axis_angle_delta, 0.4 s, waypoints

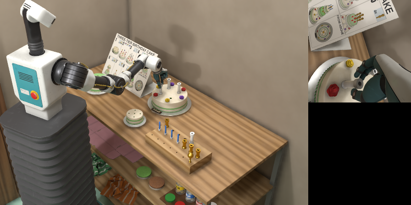R 686 -262 147, 3 -21 -98, 94 34 -5, 25, tips 15 24 124, 24 63 125, 6 65 125, -10 41 61, -22 40 55. Base. Camera -1161 -1203 1443, 73 39 -57, 47 -88 0

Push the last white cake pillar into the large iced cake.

position: 0.0 0.0 1.3; rotation: -0.24 -0.95 -0.19 0.1; gripper: 3.8; thumb: 0.0 -0.4 0.0; index: 0.0 1.0 0.0; middle: 0.0 0.8 0.0; ring: 0.0 0.0 0.3; little: 0.0 0.0 0.2
base: 0.0 0.0 0.0
